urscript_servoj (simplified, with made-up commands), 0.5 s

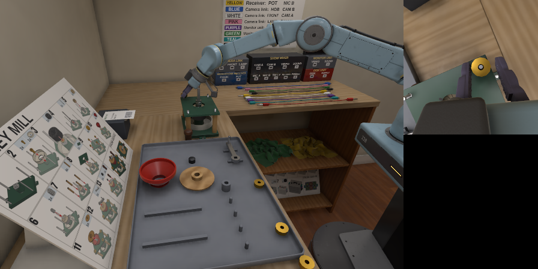R joints 14 66 2 47 6 35 -34, 859 -164 122, 62 0 -78, 1 -100 0, 36. Torso joints 582. Camera 710 713 451, 8 -86 -50, -100 -9 0
servoj([0.2480, 1.1510, 0.0279, 0.8199, 0.1011, 0.6181, -0.5987])
rq_move(129)
set_torso([0.582])

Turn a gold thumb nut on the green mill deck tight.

servoj([0.3882, 1.2592, 0.3013, 0.6044, -0.0007, 0.9595, -1.2007])
rq_move(167)
